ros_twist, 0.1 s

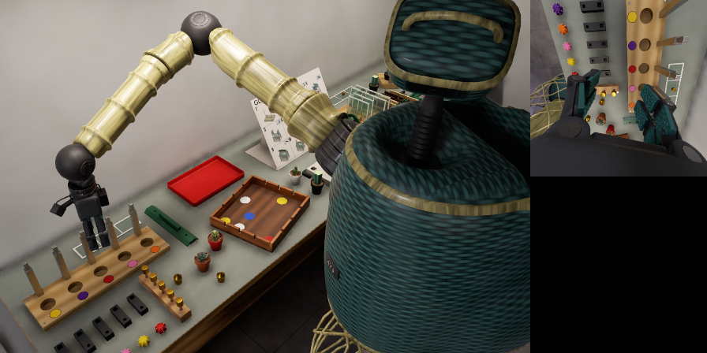R 695 -383 269, 2 1 -100, 14 -99 -1, 68. Base. Camera 527 568 1134, -24 -75 -62, -95 30 0

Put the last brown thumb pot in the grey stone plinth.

twist: {linear: {x: 0.000, y: 0.000, z: 0.000}, angular: {x: 0.00, y: 0.00, z: 0.00}}
gripper: {position: 0.068}
cmd_vel: {linear: {x: -0.262, y: 0.000}, angular: {z: -0.01}}
